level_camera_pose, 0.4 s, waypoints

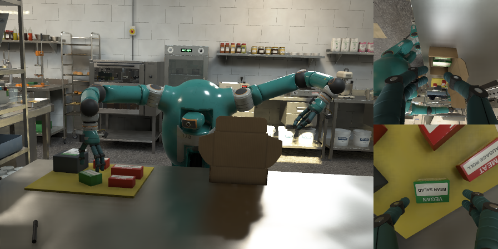R -379 439 1427, 0 100 0, 76 0 -65, 104, tips 0 -61 146, 12 60 147, -12 60 147. L 512 283 1595, -62 78 5, -7 1 -100, 30, tips 0 24 146, 12 -23 147, -12 -23 147. Base. Camera 530, 1 18 98, 100 -3 0
R405610607500600500576500435104t500500500i500500500m500500500 L628571649438578505493501400030t500500500i500500500m500500500 B500500500

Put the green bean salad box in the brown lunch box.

R404617608500600500575500434105t500501500i500499500m500499500 Lt500501499
